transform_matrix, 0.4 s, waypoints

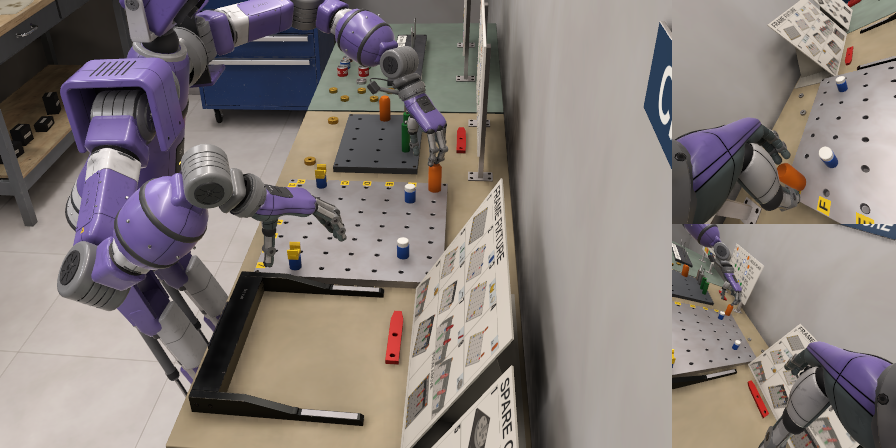R 388 -383 243, 14 10 -98, 81 56 17, 96, tips 15 -12 123, 21 106 124, 4 106 125, -13 107 122. L 558 206 90, 0 0 -100, -71 70 0, 44, tips 15 -17 124, 24 -76 126, 7 -76 125, -10 -40 66. Base. Camera 626 -1335 924, -15 82 -55, 99 15 -6
right matrix: -0.571 0.809 0.141 0.388 0.821 0.562 0.100 -0.383 0.001 0.173 -0.985 0.243; gripper: 0.096; thumb: 0.015 -0.012 0.123; index: 0.021 0.106 0.124; middle: 0.004 0.106 0.125; ring: -0.013 0.107 0.122
left matrix: -0.699 -0.715 0.004 0.558 -0.715 0.699 0.003 0.206 -0.005 -0.001 -1.000 0.090; gripper: 0.044; thumb: 0.015 -0.017 0.124; index: 0.024 -0.076 0.126; middle: 0.007 -0.076 0.125; ring: -0.010 -0.040 0.066
base: 0.000 0.000 0.000

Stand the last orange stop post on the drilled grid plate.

right matrix: -0.570 0.809 0.142 0.388 0.821 0.562 0.099 -0.383 0.000 0.173 -0.985 0.243
left matrix: -0.655 -0.756 0.000 0.512 -0.756 0.655 0.001 0.279 -0.001 0.001 -1.000 0.112
